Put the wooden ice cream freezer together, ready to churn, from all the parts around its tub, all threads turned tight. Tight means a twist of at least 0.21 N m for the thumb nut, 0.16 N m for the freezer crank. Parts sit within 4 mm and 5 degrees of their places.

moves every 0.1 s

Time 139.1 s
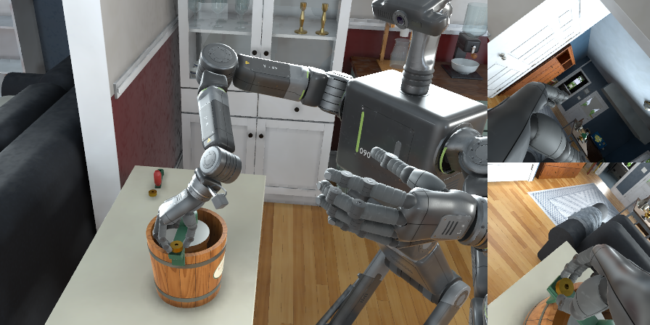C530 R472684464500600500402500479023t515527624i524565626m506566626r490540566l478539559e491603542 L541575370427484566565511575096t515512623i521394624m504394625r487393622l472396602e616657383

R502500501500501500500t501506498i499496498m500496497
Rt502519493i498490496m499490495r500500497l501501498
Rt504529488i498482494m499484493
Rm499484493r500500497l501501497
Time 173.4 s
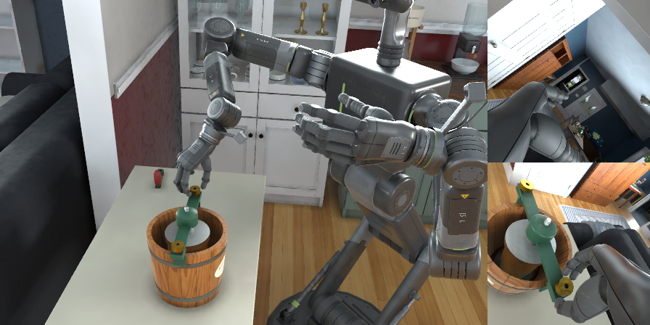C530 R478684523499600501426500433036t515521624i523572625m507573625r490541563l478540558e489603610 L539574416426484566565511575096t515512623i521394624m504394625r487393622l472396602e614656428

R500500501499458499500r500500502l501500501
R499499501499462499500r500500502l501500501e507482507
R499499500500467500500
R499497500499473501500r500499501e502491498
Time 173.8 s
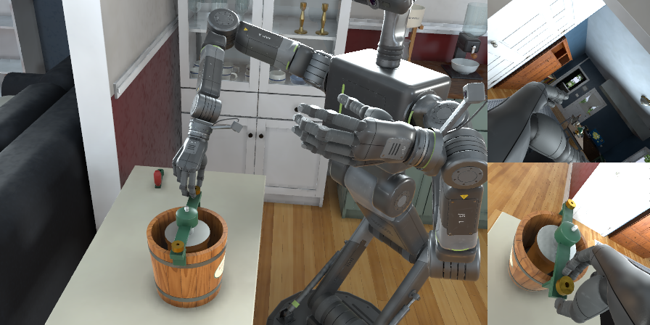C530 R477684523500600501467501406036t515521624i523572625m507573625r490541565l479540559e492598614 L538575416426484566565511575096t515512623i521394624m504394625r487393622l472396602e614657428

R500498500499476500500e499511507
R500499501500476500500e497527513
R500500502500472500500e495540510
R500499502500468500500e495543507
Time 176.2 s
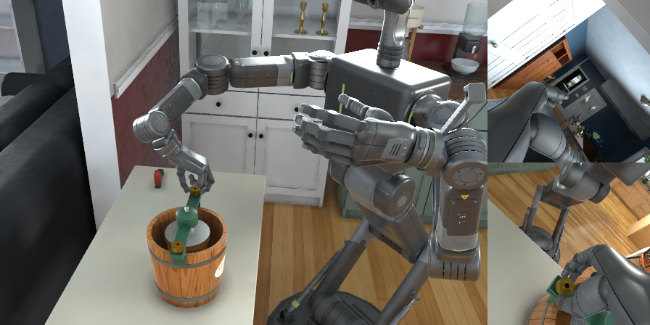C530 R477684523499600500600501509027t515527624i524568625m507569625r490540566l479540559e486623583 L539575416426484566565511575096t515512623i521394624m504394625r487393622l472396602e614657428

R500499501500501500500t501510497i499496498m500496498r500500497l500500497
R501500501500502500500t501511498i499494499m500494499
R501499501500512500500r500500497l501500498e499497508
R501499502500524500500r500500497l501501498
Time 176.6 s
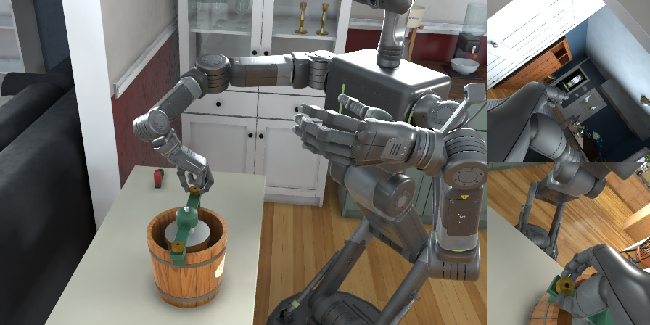C530 R477684523499600501600501498023t515529624i523567625m507567625r490540562l479540556e486623585 L539575416426484566565511575096t515512623i521394624m504394625r487393622l472396602e614657428

R501499502499539500500i500495499l501501498
R501500502499550500500t501510497r500500497l500500498e502499549
R501500502499556500500l500500498
R501499502500557500500r500501497l500500498
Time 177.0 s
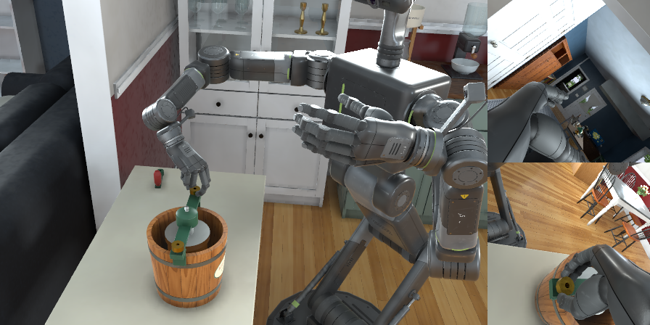C530 R477684523499600501575501434022t514529624i524566625m507567625r490540559l479540553e486622602 L539575416426484566565511575096t515512623i521394624m504394625r487393622l472396602e614656428

R501499502499556500500e510489546
R500499501499554500500t502509498m499495498l500501498
R500499501499546500500e508478525
R500499501499538500500r499501499
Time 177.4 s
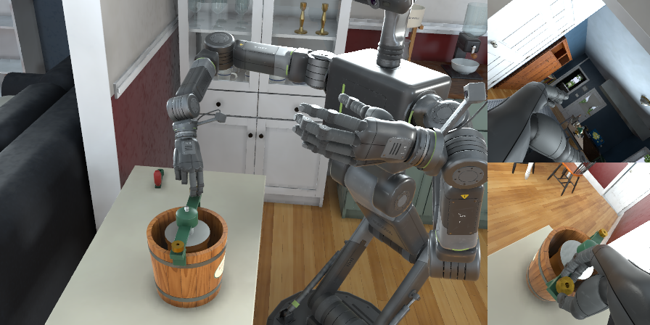C530 R477684523500600500515500401022t515529624i524567625m506567625r490541557l478541551e490616618 L539575416426484566565511575096t515512623i521394624m504394625r487393622l472396602e614657428

R500499501500533501500
R501499501500532500500
R501499500500532500500i499494499m500496499r500502499e501497502
R501500500500532500500e500512504 Le501500500
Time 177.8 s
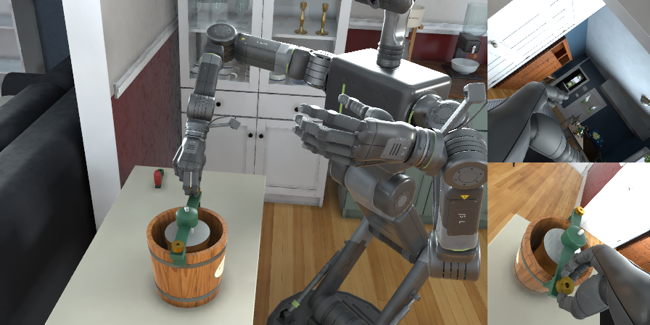C530 R478684523500600501472501404022t515529624i524566625m506567625r490543556l478541551e491610620 L539575416426484566565511575096t515512623i521394624m504394625r487393622l472396602e614656428

R500499501500533500500
R500499501500537500500
R500499500500543501500
R500499500499548501500
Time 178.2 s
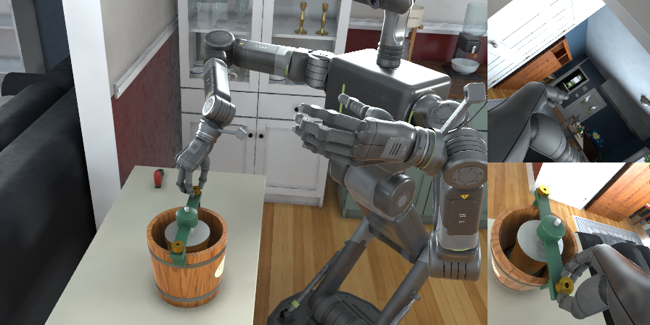C530 R478684523500600501426500432022t515529624i524566626m506566625r490543556l478541551e490615618 L539575416426484566565511575096t515512623i521394624m504394625r487393622l472396602e614656428

R500499500499553501500e489505460
R500499500500556500500
R499499500500558500500e491503444
R499500500500558500500
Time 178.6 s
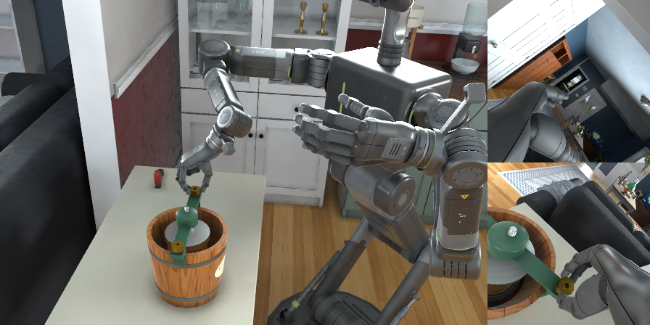C530 R478684523500600499400500504022t515528624i524565625m506566625r490543556l478541551e486617600 L539575416426484566565511575096t515512623i521394624m504394625r487393622l472396602e614656429

R500499501500558500500t502511497e498505447
R500500501501558500500e501493450
R500500501501558500500e505477450
R500499501501553500500e508472456 Le499500500
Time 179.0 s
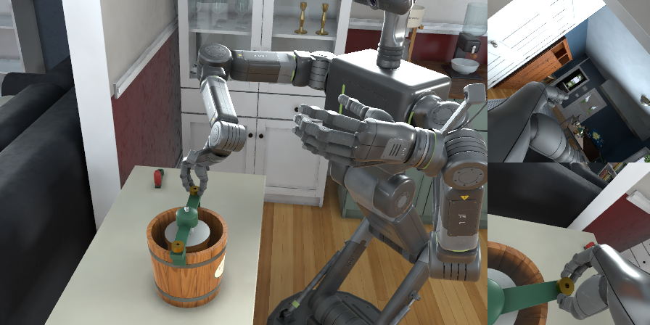C530 R478684522499600500433499574022t514529624i524566625m506566625r490543556l478541551e487614580 L539575415426484566565511575096t515512623i521394624m504394625r487393622l472396602e614657428

R499499502500544500500e508478468 Le500500501
R499499502499532500500e507484478
R500499502499517500500
hold
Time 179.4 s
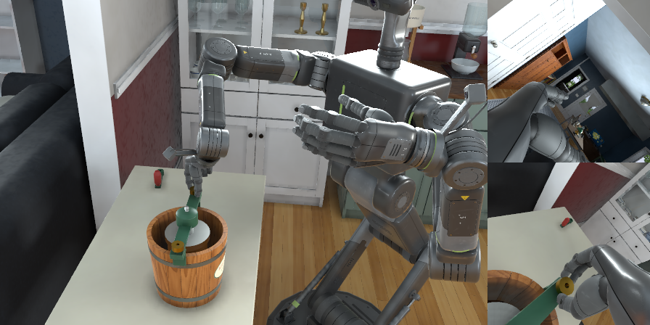C530 R478684522499600500465500594022t515529624i524566625m506566625r490543556l478541551e490607570 L539575416426484566565511575096t515512623i521394624m504394625r487393622l472396602e614657428

hold
R500499502
Rt503509498i499496499m500498499
Rt501504499i499498499m500499499
R500500502500499500500t500499500i500501500m500501500
R500500502500490500500i500501500m500501500
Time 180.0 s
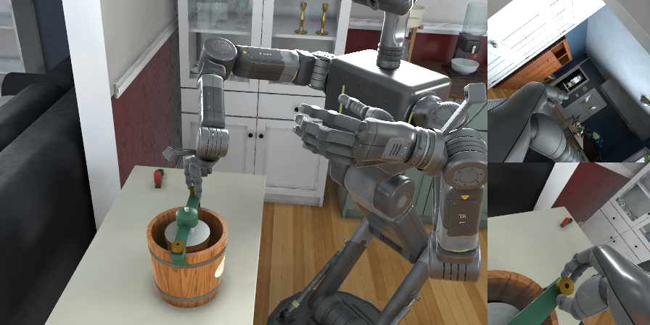C530 R478684522499600500464500593025t515527624i524567625m506567625r490543556l478541551e490608570 L539575416426484566565511575096t515512623i521394624m504394625r487393622l472396602e614657428

R500499502500478500500t500499500i500502500m500502500
R500499502500464500500t500498500i500503500m500503500
R501499502500453500500t500496500i500505500m500505500e498487522
R501499501500447500500t500495500i500505500r500499502l501498503
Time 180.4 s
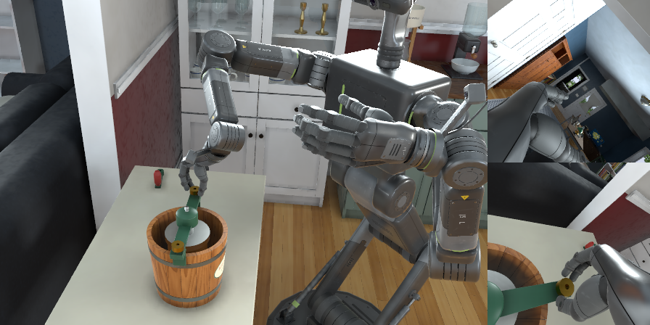C530 R478684523499600500421500561032t514524624i524571625m506571625r490543556l478541551e489604576 L539575416426484566565511575096t515512623i521394624m504394625r487393622l472396602e614657428

R501499501500446500500i500503500r500498506l500498505e499486533
R501500502500446500500r500499504
R501499502500446500500r500497504
R501499502500446500500r500498504l501500502e501507554
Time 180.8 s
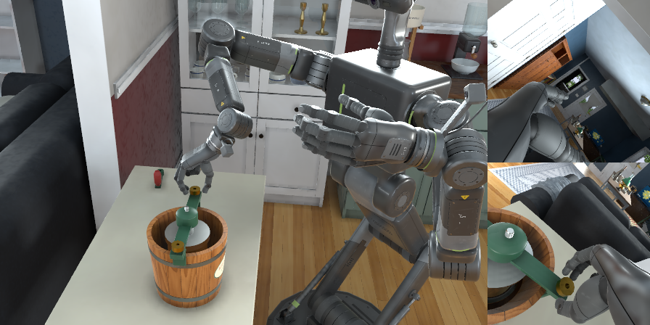C530 R478684523500600500401500489036t514521624i524573625m506572625r490540562l478539556e488600592 L539575416426484566565511575096t515512623i521394624m504394625r487393622l472396602e614657428

R500498502500445500500e504513557
R500499502500446500500l500500502e506518555
R499499502500448500500r500501502l500500502
R499499502499455500500
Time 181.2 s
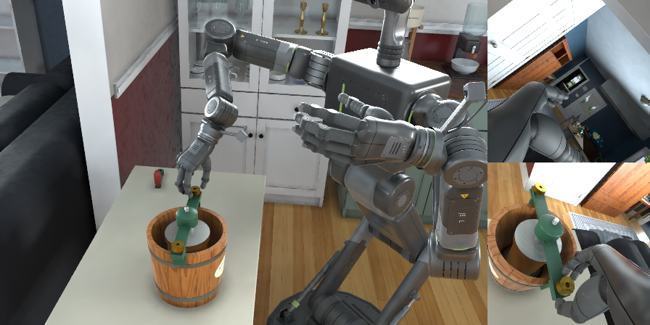C530 R478684523499600501434500424036t514521624i524573625m506572625r490540565l478539559e490605613 L539574416426484566565511575096t515512623i521394624m504394625r487393622l472396602e614656428

R499499501499464499500l501500501e506493514
R499498501499469499500
R499498500500471500500
R499498500500472501500e500503502
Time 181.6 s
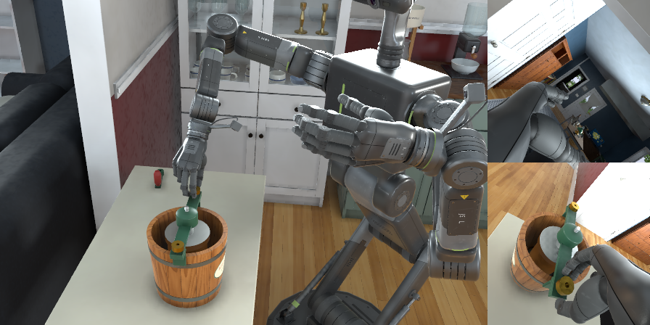C530 R478684523500600501473501404036t514521624i524573625m506572625r490540566l479539559e491602617 L539575416426484566565511575096t515512623i521394624m504394625r487393622l472396602e614656428

R500499500500473501500e498518505
R500500502500473500500e497531507
R500499502500472500500e497532505
R500499501500466500500e496537498 Le499501500
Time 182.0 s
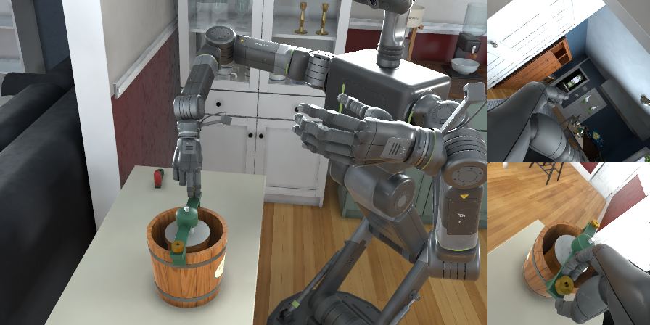C530 R477684523499600501511501401036t514521624i524573625m506572625r490540566l479539559e490612619 L538575416426484566565511575096t515512623i521394624m504394625r487393622l472396602e614657428

R501499501500458500500e494538488
R501499501500452499500
R501499500500448500500
R501499499499446500500
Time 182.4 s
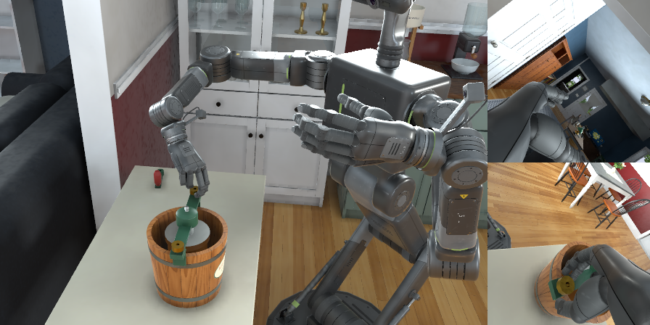C530 R477684523500600500571501430036t514521624i524573625m506572625r490540566l479539559e488623609 L538575416426484566565511575096t515512623i521394624m504394625r487393622l472396602e614657428

R501499499500445500500e492504447
R501499500500450500500
R501498500500459501500
R500499501501473501500
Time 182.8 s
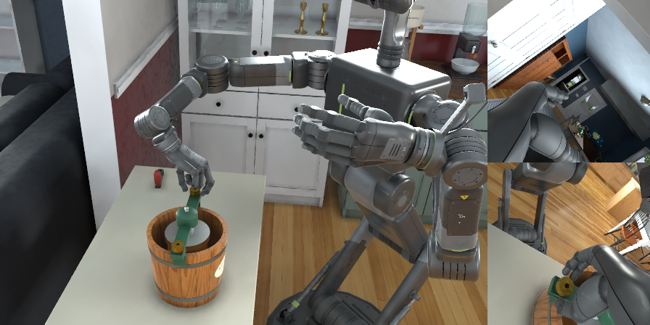C530 R477684522500600499599500486036t514521624i524573625m506572625r490540566l479539559e486625591 L539575415426484566565511575096t515512623i521394624m504394625r487393622l472396602e614657428

R500499502501487501500
hold
R500499502500500500500
hold
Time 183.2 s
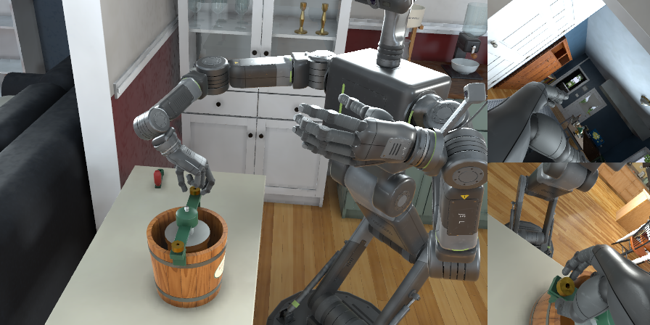C530 R477684523500600500600500493036t514521624i524573625m506572625r490540566l479539559e486625588 L539575416426484566565511575096t515512623i521394624m504394625r487393622l472396602e614657428

hold
Rt501503500i500497500m500498500
Rt501508500i500491500m500493500
R501499501500501500500t500501500i500499500m501500500
Rt500506499i499498499m500498499r500500499l500500499
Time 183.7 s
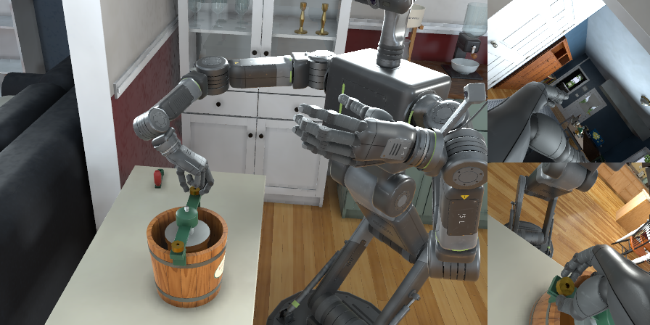C530 R477684523500600500600500492027t515526624i524568626m506569625r490540566l479539559e486625588 L539575416426484566565511575096t515512623i521394624m504394625r487393622l472396602e614657428

R500499501500501500500t500508498i499497499m500497499r500500497l500500497
R501499500500502500500t501511498i499494499m500494499
R501499500500511500500r500500497l501500497
R501499501500523500500r500500497e500497521
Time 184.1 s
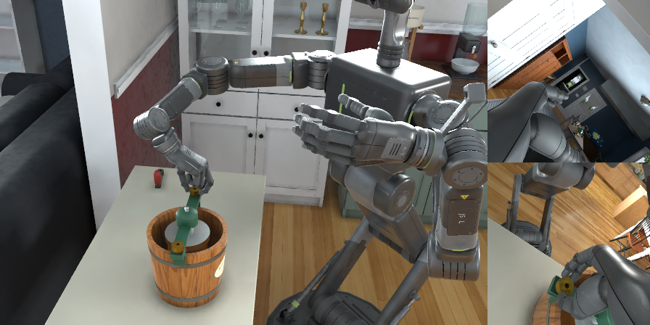C530 R477684523500600500599500485023t515529624i524567625m506567624r490540563l479539556e486625589 L539575416426484566565511575096t515512623i521394624m504394625r487393622l472396602e614656428

R501500502500537500500t501509498i499494499m500496499l501501498
R501499502499548500500t501508498i500495499m500498499r500500497l500500498
R501499502499553501500t502509498m500497500l500500498e507495550
R501499502499554500500t503510498i499495499r500501497l500500498
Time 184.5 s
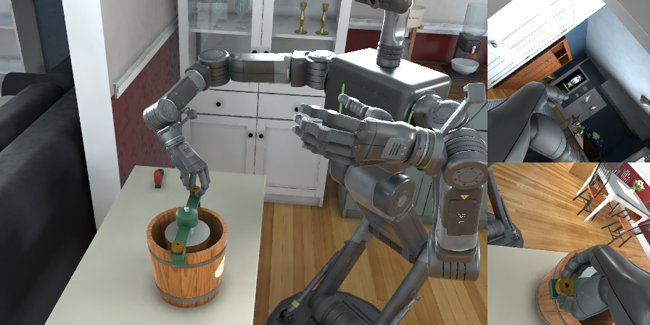C530 R477684523499600501572501431022t514529624i524566625m506566624r490540559l479540553e487624606 L539575416426484566565511575096t515512623i521394624m504394625r487393622l472396602e614656428

R501499502499551500500i499494499m500496499l500501498
R501499501499546500500e509482530
R501500501500542500500r499501499l500501499
R501500501500538500500
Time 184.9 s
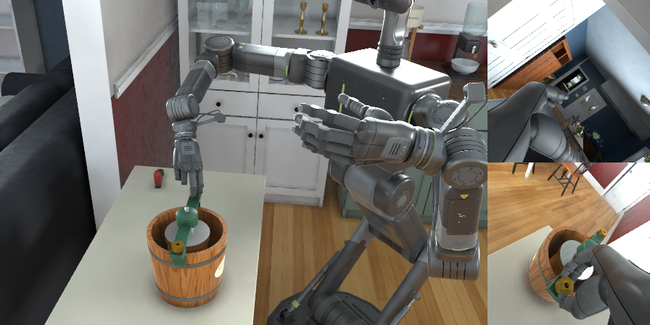C530 R477684523500600501515501401021t514530624i524566626m507566625r490541557l479541551e490618619 L539575416426484566565511575096t515512623i521394624m504394625r487393622l472396602e614657428

R502499501500535500500t503506499i499495499m499498500r500501499l500501499
R502499501500534500500t503508498m499497499r500501499e502495504 Le500500500
R502500500500536500500t504509498i499494499m500496499
R501500500500537500500t504510497i499493498r500501499
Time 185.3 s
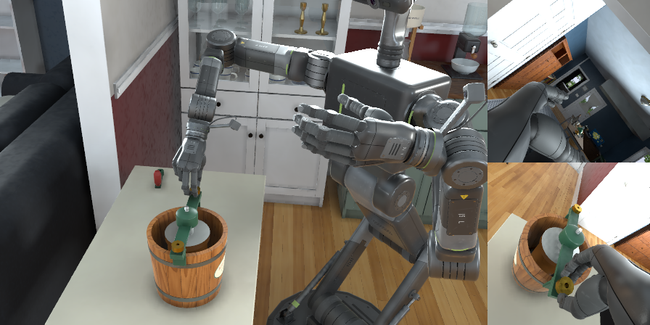C530 R478684523500600501467501406022t514529624i524567626m506566625r490542556l478542551e491615621 L538575416426484566565511575096t515512623i521394624m504394625r487393622l472396602e614657428

R501499500500540500500
R501499500500545501500
R501499500500549501500
R501499499500552500500
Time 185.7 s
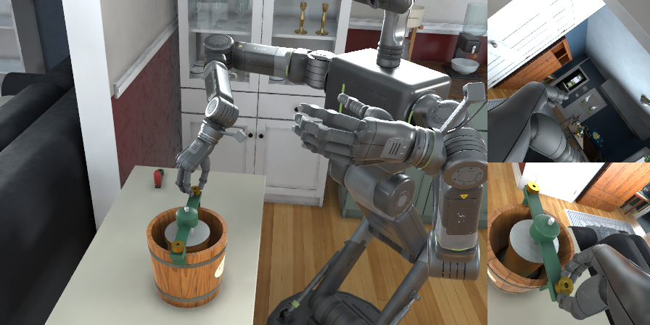C530 R478684523500600500419500441021t515529624i524566625m506565625r490543556l478542550e489617615 L538575416426484566565511575096t515512623i521394624m504394625r487393622l472396602e614657428

R501499499500555500500e489505450
R501499499501555500500
R501499499501556500500e494506445
R500499499501556500500e497504448
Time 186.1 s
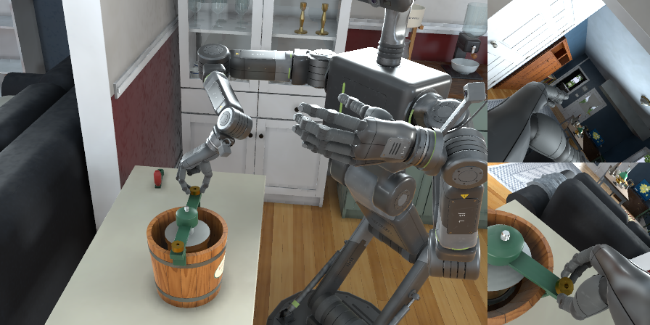C530 R478684523500600499401500513021t515529624i524566625m506565625r490543556l478542550e486620596 L539575416426484566565511575096t515512623i521394624m504394625r487393622l472396602e614656428

R501499499501555500500e501491448
R500499499501556500500e504477451
R500499500501554500500e507470455
R500499500501545500500e509473463 Le499501500
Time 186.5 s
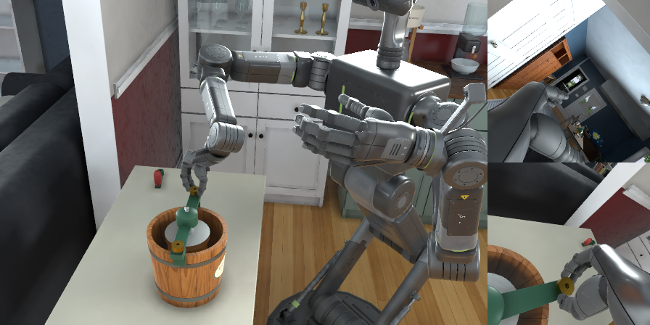C530 R478684522499600499437500578021t514529624i524566625m506565625r490543556l478542550e488613577 L539575416426484566565510575096t515512623i521394624m504394625r487393622l472396602e613657428

R500498500501534499500e509476474
R500498500500519499500t505511498
hold
hold
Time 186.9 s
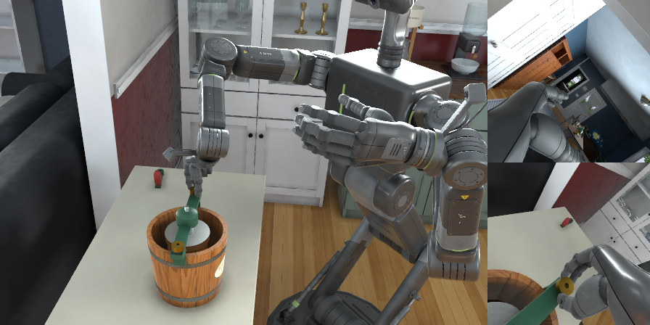C530 R478684522499600500464500593021t514529624i524566625m506566625r490543556l478542550e490607570 L539575416426484566565511575096t515512623i521394624m504394625r487393622l472396602e614657428

hold
Rt505510497
R500499501t503505499i499497499m500498499
R500499501500498500500t500499500i500499500m500500499
R500499501500488500500t500499500i500501500m500501500
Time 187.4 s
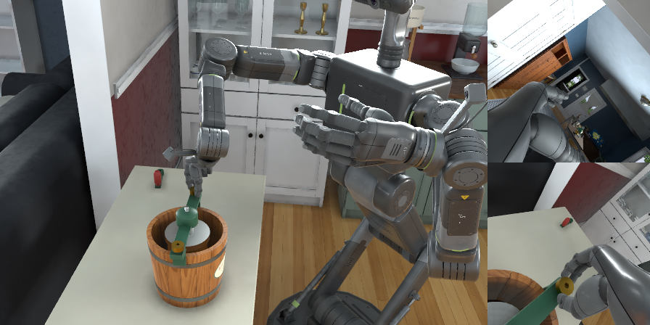C530 R478684522499600500464500593023t514528624i524567625m506566625r490543556l478542550e490607570 L539575415426484566565511575096t515512623i521394624m504394625r487393622l472396602e613657428

R500499501500475499500t500498500i500502500m500502500e500490507
R500499501500460499500t500498500i500502500m500502500
R501499501500449499500t500497500i500503500m500503500
R502499502500443500500t501495500i500504500m500505500r500499502l500500503e498486533
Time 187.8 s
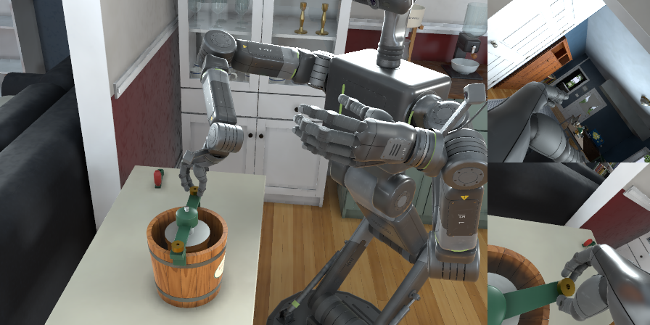C530 R477684522500600500423500564028t514526624i524569625m506569625r490543556l478542550e489603577 L539575415426484566565511575096t515512623i521394624m504394625r487393622l472396602e613657428

R501499502500442500500m500504500r500498506l500499503
R501499502500442500500t501497500r500499505l501498506
R501499502500443500500r500499503l500499503e499506556
R501499502500443500500r500498503l501498503e501515562
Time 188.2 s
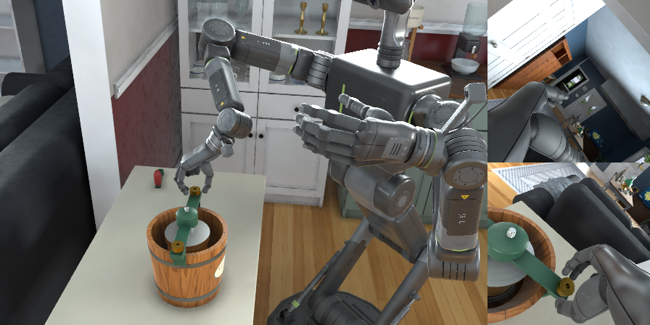C530 R478684522500600500400500497036t515522624i524572625m506573625r490541561l479540555e488601595 L539575416426484566565511575096t515512623i521394624m504394625r487393622l472396602e614657428

R500499502500444500500r500498503l501499503
R499499503499448500500r500499503
R499500502499452500500
R498499501499458500500r500501501l500500501
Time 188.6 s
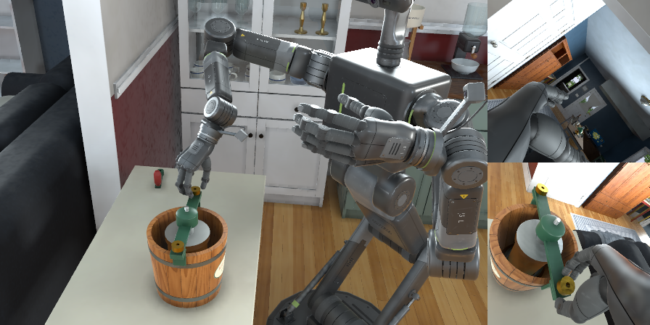C530 R478684523500600501436501423036t515521624i524572625m506573625r490539565l479539559e490604614 L539575416426484566565511575096t515512623i521394624m504394625r487393622l472396602e614656429

R499498501499466500500r500501501
R499498501499472500500
R499499501500474500500
R499499500500474500500e499512504
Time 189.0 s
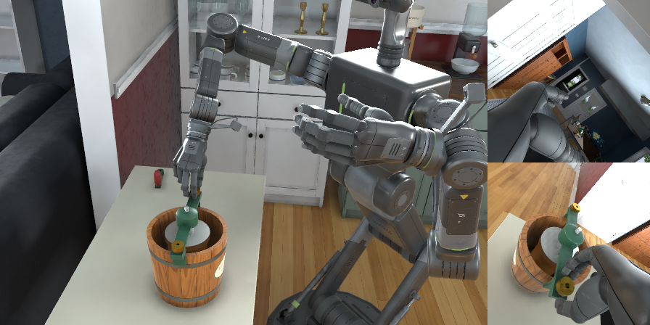C530 R478684523500600501474501403036t515521624i524572625m506573625r490540566l479539559e491601616 L539575416426484566565511575096t515512623i521394624m504394625r487393622l472396602e614656429

R499499500500471500500e497531508
R500500502500469500500e496539507
R500498502500469500500e497536501
R501499501500464500500e495536492
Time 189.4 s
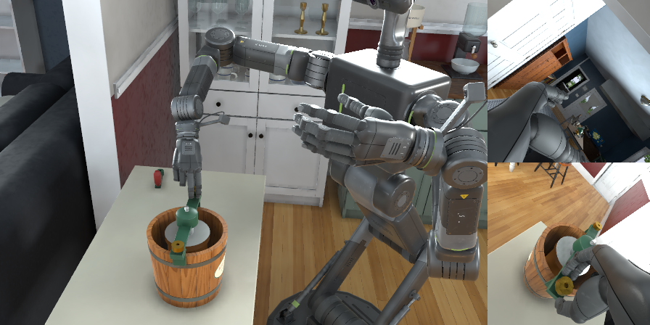C530 R477684523500600501515501401036t515521624i524572625m506573625r490540566l479539559e490614618 L538574416426484566565511575096t515512623i521394624m504394625r487393622l472396602e613656428

R501499500500455500500
R501499500499447500500
R501499499499443500500
R501499500500446500500
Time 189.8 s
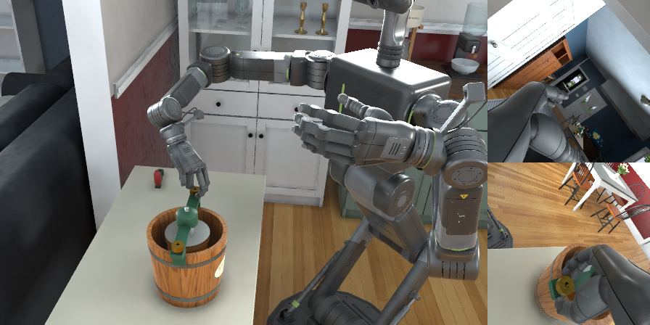C530 R477684523500600500575500434036t515521624i524572625m506573625r490540566l479539559e487624605 L538575416426484566565511575096t515512623i521394624m504394625r487393622l472396602e614657428

R501499500500456500500
R501499501500469501500e497499468
R501499502501483501500
hold
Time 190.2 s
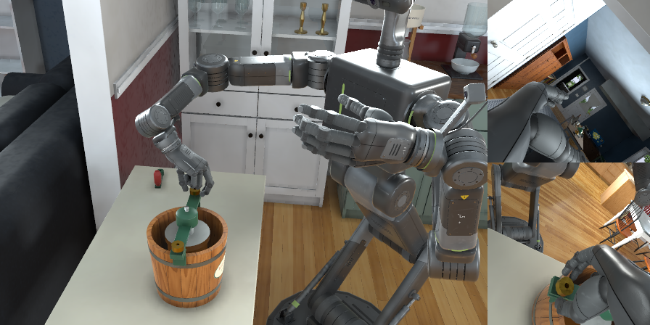C530 R477684522500600500597500475036t515521624i524572625m506573625r490540566l479539559e486625593 L539575416426484566565511575096t515512623i521394624m504394625r487393622l472396602e614656428

hold
hold
R500500501499501500500t500501500i500498500m500499500
Rt500507500i500495500m500493500
